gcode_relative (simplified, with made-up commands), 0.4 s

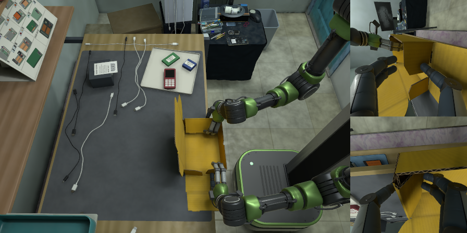R 494 -102 835, 35 4 -94, -3 100 3, 41, tips 0 -24 144, 12 37 144, -12 33 146. L 479 124 864, 9 -93 -35, 17 36 -92, 49, tips 0 34 145, 12 -32 146, -12 -32 146. Base. Camera 623 476 1890, 1 -51 -86, -100 -1 -1

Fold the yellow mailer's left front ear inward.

T1 G91 G1 X0.0 Y0.0 Z0.0 A0.0 B0.0 C0.0 S26.9
T2 G91 G1 X2.6 Y-2.0 Z-0.9 A0.0 B0.0 C0.0 S48.9
